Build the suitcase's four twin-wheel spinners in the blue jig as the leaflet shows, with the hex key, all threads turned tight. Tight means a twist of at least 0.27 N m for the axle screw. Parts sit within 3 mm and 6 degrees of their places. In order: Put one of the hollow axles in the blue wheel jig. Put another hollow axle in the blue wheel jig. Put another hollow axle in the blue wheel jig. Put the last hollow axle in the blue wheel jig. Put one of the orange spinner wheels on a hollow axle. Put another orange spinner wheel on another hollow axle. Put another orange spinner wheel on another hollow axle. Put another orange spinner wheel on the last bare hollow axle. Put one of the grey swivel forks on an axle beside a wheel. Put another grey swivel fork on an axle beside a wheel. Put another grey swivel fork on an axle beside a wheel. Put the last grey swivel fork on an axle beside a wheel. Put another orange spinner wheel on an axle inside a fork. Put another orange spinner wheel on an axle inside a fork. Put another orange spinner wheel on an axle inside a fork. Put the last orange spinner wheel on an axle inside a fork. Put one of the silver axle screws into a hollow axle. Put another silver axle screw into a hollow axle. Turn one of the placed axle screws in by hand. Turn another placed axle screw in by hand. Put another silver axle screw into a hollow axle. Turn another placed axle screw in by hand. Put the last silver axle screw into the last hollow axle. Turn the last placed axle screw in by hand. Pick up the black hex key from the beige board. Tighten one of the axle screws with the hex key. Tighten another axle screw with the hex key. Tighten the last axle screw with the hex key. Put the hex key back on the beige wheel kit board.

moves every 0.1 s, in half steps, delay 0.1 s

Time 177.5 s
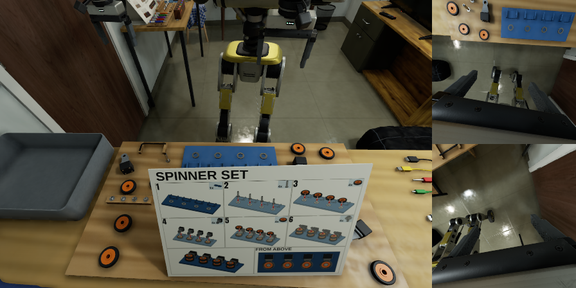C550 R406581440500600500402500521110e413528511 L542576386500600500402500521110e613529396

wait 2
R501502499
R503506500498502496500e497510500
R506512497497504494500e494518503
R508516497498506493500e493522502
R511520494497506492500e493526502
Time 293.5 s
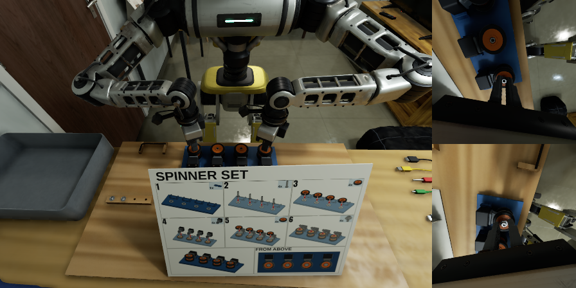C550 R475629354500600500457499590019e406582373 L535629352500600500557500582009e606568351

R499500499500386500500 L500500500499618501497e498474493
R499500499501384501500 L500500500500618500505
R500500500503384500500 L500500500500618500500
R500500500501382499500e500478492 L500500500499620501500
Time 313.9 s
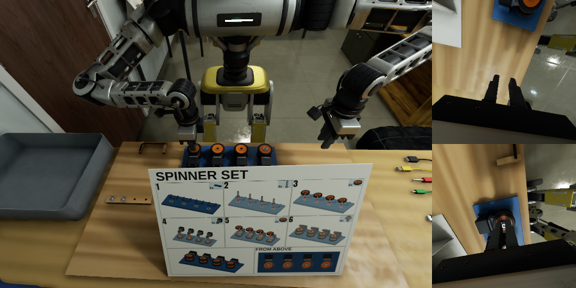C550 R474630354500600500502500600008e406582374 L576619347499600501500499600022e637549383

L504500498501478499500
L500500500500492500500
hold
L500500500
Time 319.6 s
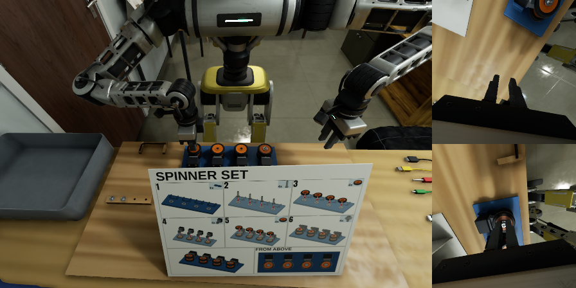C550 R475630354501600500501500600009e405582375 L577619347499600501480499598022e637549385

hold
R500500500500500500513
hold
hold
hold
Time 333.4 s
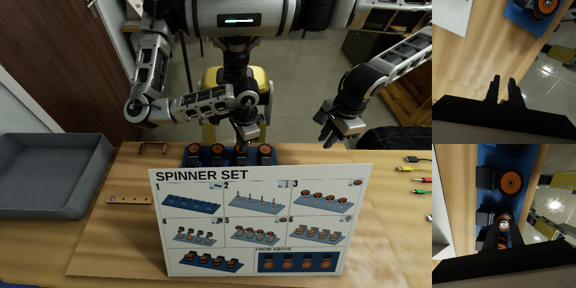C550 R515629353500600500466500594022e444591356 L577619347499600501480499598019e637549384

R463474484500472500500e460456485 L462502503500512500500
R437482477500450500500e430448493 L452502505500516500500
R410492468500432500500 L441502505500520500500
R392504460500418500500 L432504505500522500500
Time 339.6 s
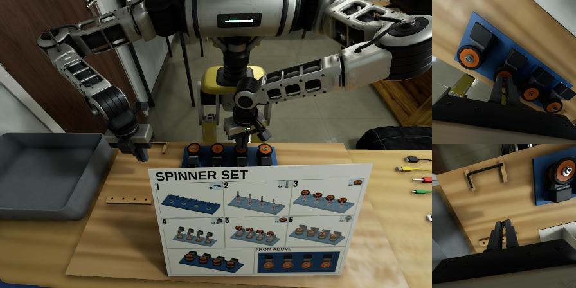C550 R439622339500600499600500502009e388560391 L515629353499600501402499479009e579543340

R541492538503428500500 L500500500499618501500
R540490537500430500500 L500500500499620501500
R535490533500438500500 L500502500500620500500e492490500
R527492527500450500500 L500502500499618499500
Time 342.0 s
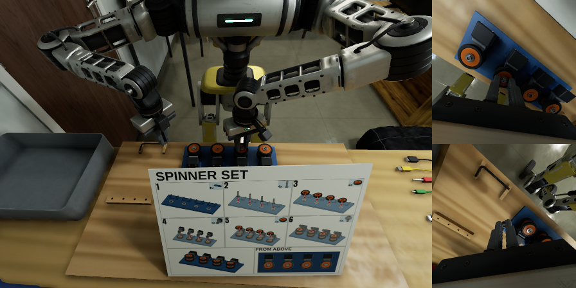C550 R452619352501600500564500577009e389560388 L515629353499600501411500455019e579544340

L500500500501380501500e501508501
Re499492499 L500500500500380500500
L500500500501380499500
L500500500501382499500
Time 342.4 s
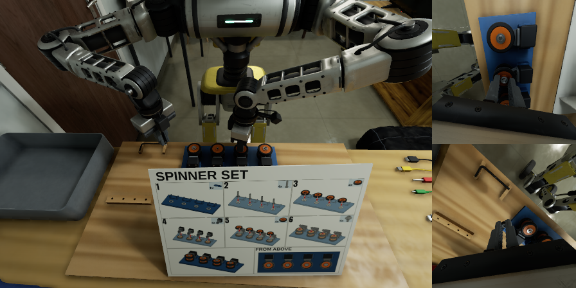C550 R452619352501600500564500577009e389560388 L515629353499600500467500406019e580545340

L500500500500382500500
L500500500500380500500
L500500500500380500500e500508500
L500500500500380500500
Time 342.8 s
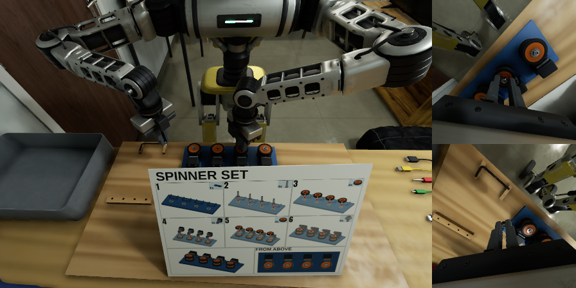C550 R452619352501600500564500577009e389559388 L515629353499600500560500420019e581548340

L500500500500382500500
L500502500501380499500e503512500
L500502500501380499500
L499500501500382500500
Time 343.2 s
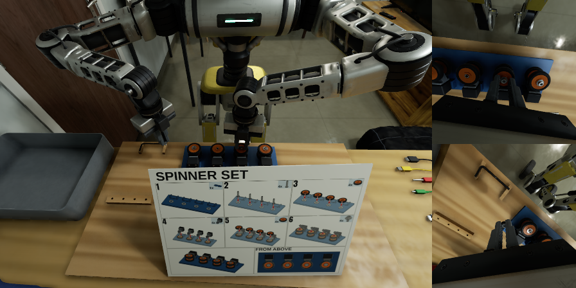C550 R452619352501600500564500577009e389559388 L515629353500600499599500484019e582550340

L500498500500382500500
L500500500501388499500e506508500
L501500499500402500500
L500500500500432500500
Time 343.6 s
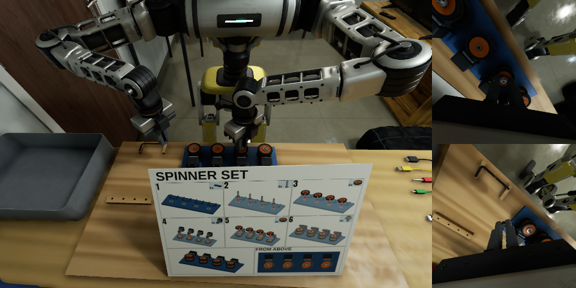C550 R452619352501600500564500577009e389559388 L515629353500600500569500572019e582553340

L500500500500468500500
hold
hold
hold
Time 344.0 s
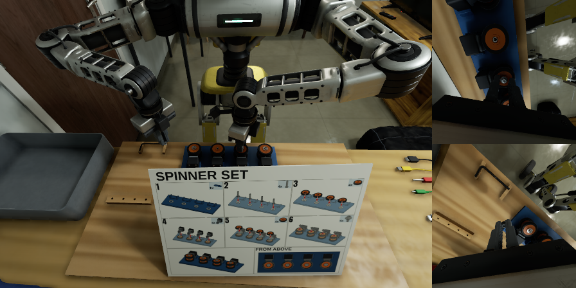C550 R452619352501600500564500577009e389559388 L515629352500600500544500590019e583554340

L500500500500534500489
L500500500500570500500
L500500500500596500500
L501500501500610500500e496484499
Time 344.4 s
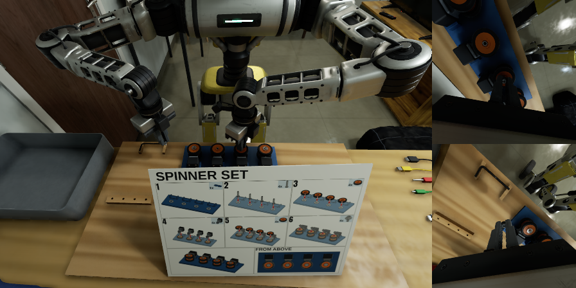C550 R452619352501600500564500577009e389559388 L515629352500600500571500571008e582554340

L500502500500618500500
L500502500500620500497
L500500500500620500500e496482499
L500500500501620501500
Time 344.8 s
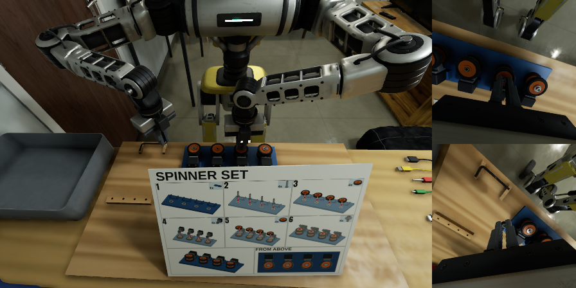C550 R452619352501600500564500577009e389559388 L515629353500600500600500492008e582551340

L500502500501620501500
L500502500499620501500
L499502501499620501500
L499502501500620500500
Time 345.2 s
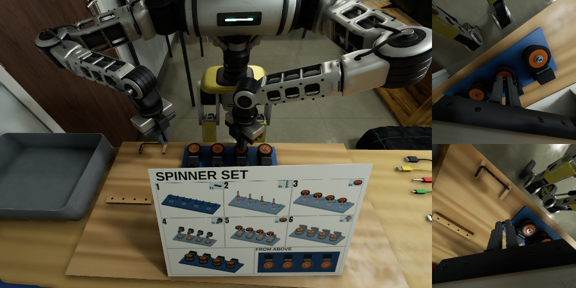C550 R452619352501600500564500577009e389559388 L515629353500600500558500418008e581548340

L500502500500620500500e494488500
L500502500500618500500
L500502500501618501500
L500502500501620501500e494488500
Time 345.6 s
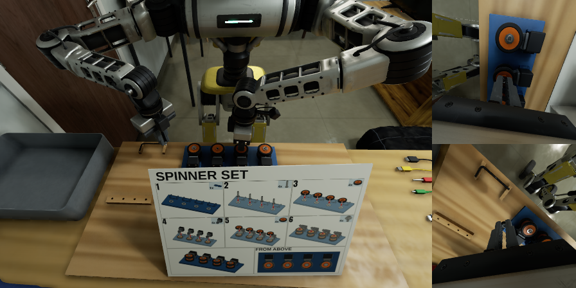C550 R452619352501600500564500577009e389559388 L515629353500600500474500403008e580546340

L500502500499620501500
L499502501499620501500
L500502500500620500500
L500502500500620500500
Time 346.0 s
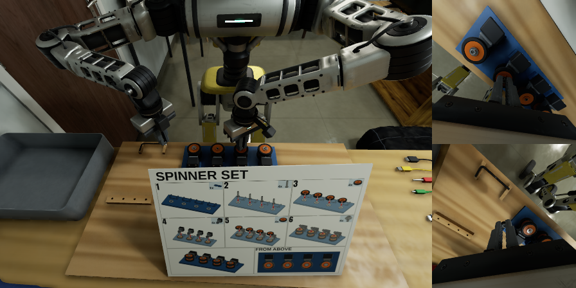C550 R452619352501600500564500577009e389559388 L515629353500600500409500458008e579544340

L500502500500620500500e494492500
L500502500500620500500
L500502500500618500500
L500502500500618503500
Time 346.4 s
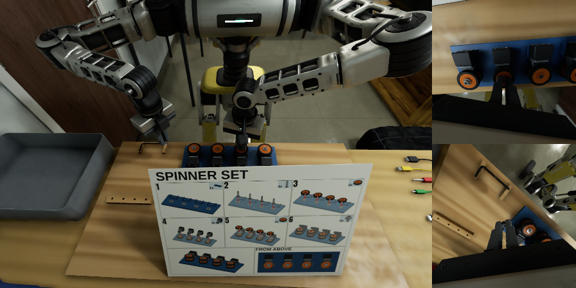C550 R452619352501600500564500577009e389559388 L515629353500600500410500543008e578542340

L500502500500620503500e496492502
L500502500500618500500
L500502500500604500500
L500502500500586500500
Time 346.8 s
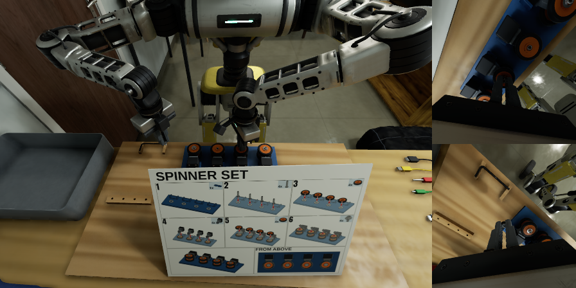C550 R452619352501600500564500577009e389559388 L515629353500600501474499596008e577541340

L500502500499552501500
hold
L500502500500502500500
hold
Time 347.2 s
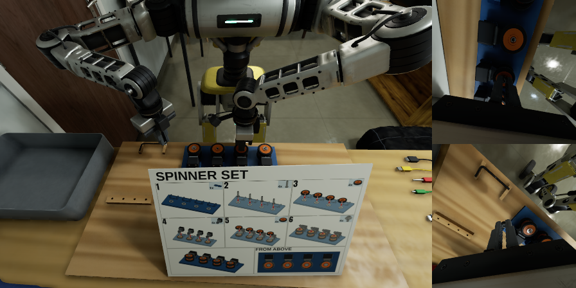C550 R452619352501600500564500577009e389559388 L515629353500600500505500600008e577541340

L500502500500492500511
L500502500500464500500
L500502500500432500500
L500498500500406500500e500500500
